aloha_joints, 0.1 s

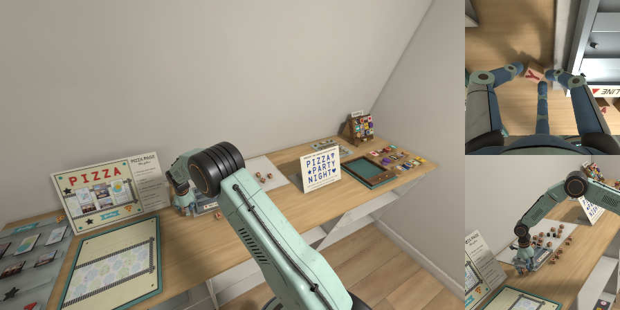R joints -21 52 79 -2 45 144, 552 218 25, 0 1 -100, -52 -85 -1, 32, tips 0 -44 146, 12 7 147, -12 7 146. Torso joints 311. Base. Camera 49 177 736, 73 -30 -62, -38 -93 0
[-0.366, 0.903, 1.376, -0.037, 0.778, 2.513, 0.22, 0.000, -0.044, 0.146, 0.012, 0.007, 0.147, -0.012, 0.007, 0.146, 0.311, 0.000, 0.000, 0.000]

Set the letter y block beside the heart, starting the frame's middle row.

[-0.366, 0.902, 1.377, -0.037, 0.778, 2.513, 0.16, 0.000, -0.034, 0.146, 0.009, 0.005, 0.146, -0.008, 0.005, 0.146, 0.311, 0.000, 0.000, 0.000]
